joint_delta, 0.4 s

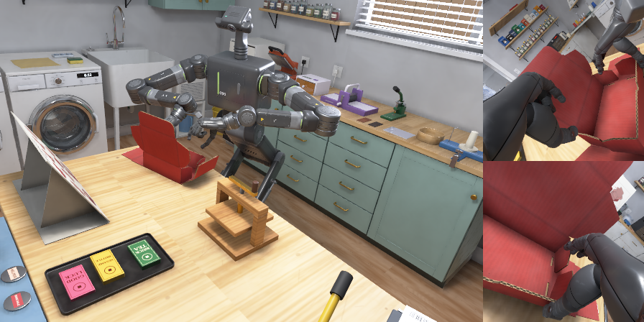R joints 71 34 -87 130 16 -103 94, 442 -94 843, 24 -4 -97, 96 -15 24, 96, tips 15 -9 123, 21 106 124, 4 107 125, -12 107 122, -28 103 103. L joints 81 64 -80 123 76 -25 -2, 468 109 942, 35 -34 -87, -40 79 -47, 28, tips 15 -17 124, 15 -77 125, 6 -44 74, -10 -40 66, -21 -39 59. Torso joints 231. Base. Camera 1471 888 1522, -77 -44 -46, -53 84 10

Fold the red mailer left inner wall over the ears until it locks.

R496502503493519509498489t501501501i500500500m501485502r500499499l500501499 L430530617374960341001499t500501500i500500500m500500499r500500500l500500500 B500500500
